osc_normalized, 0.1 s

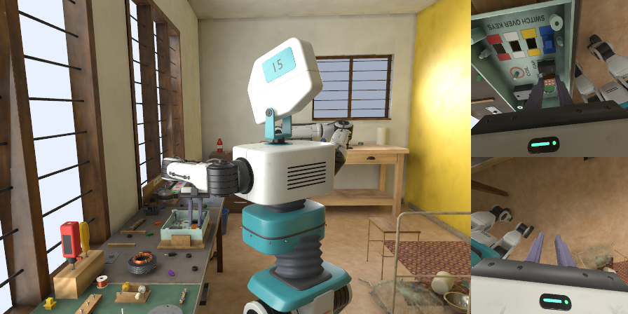R 380 -261 203, 0 0 -100, 50 -86 0, 30. L 496 127 61, -31 21 -93, -57 -82 0, 29. Base. Camera -743 705 576, 83 -54 -15, -55 -84 -2

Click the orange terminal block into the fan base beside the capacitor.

[0.000, 0.000, 0.000, 0.000, 0.000, 0.000, 0.54, 0.000, 0.001, -0.022, 0.000, 0.000, 0.000, 1.00, 0.000, 0.000, 0.000]
